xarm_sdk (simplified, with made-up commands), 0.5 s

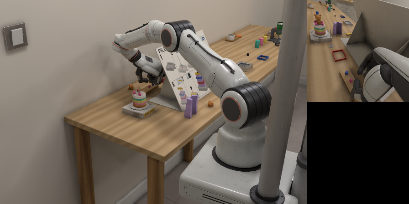R 657 -497 48, 19 -28 -94, -82 -57 0, 6, tips 24 47 155, 25 87 157, 9 62 105, -14 57 94, -30 55 84. Base. Camera -162 971 744, 43 -79 -43, -88 -48 0
arm.set_servo_cartesian([657.0, -497.0, 47.9, 180.0, -19.7, -55.2])
arm.set_gripper_position(39)
arm.move_thumb(24.3, 46.8, 154.8)
arm.move_index(25.0, 87.2, 156.8)
arm.move_middle(9.0, 61.6, 105.1)
arm.move_ring(-13.7, 57.0, 93.7)
arm.move_little(-30.3, 55.2, 84.5)
base.move(0.0, 0.0, 0.0)

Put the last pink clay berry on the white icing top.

arm.set_servo_cartesian([666.9, -508.6, 21.8, 179.9, -19.6, -55.2])
arm.set_gripper_position(35)
arm.move_thumb(24.4, 46.9, 154.8)
arm.move_index(25.1, 85.9, 156.7)
arm.move_middle(8.8, 61.9, 105.4)
arm.move_ring(-13.8, 56.7, 93.2)
arm.move_little(-30.0, 55.3, 84.6)
